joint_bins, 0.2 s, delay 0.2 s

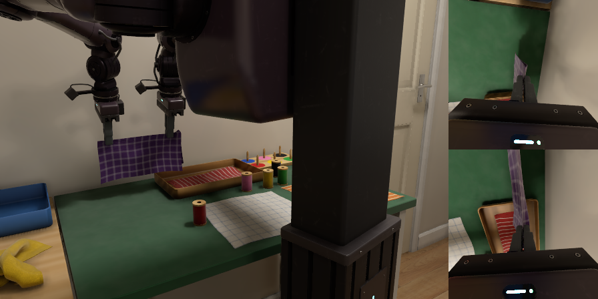R joints 105 24 -114 93 -69 0 82, 546 -104 959, 21 -4 -98, 95 -22 21, 2. L joints 100 20 -109 80 -67 2 48, 590 72 959, 21 -5 -98, 95 -23 22, 2. Torso joints 759. Base. Camera -370 459 1164, 74 -63 -24, -66 -76 -2

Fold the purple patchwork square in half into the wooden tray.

130 145 125 137 131 121 117 1 126 116 131 124 128 120 138 0 128 128 128 128
